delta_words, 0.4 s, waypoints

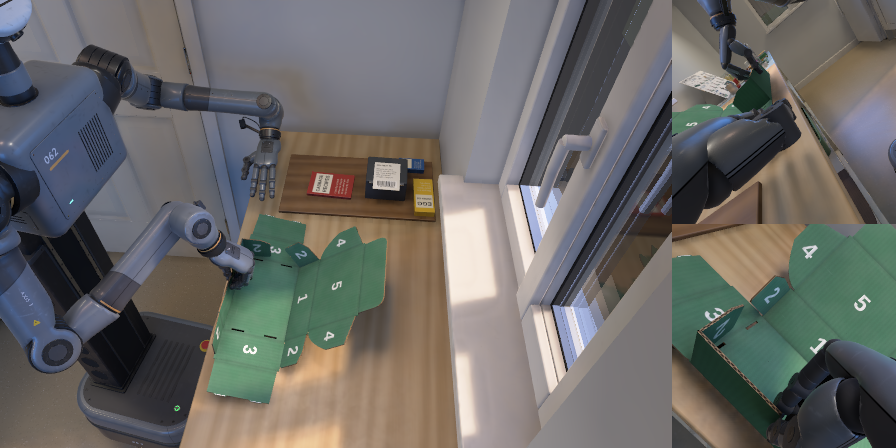R -248 986 725, -26 97 0, 96 26 5, 0, tips 17 38 123, 24 53 126, 6 51 124, -13 46 120. L -216 1042 1106, -1 97 -24, 3 24 97, 41, tips 65 -91 69, 34 -145 95, 6 -153 101, -22 -144 97. Base. Camera 1896, 0 74 67, 100 0 0

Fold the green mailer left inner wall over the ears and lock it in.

R right 17 up 20 near 1 tipleft 6t503530485i499483493m500496498r500495498 L right 1 down 54 away 8 tipaway 0 open 1t500500500i500498498m500500500r500500500 B500500499
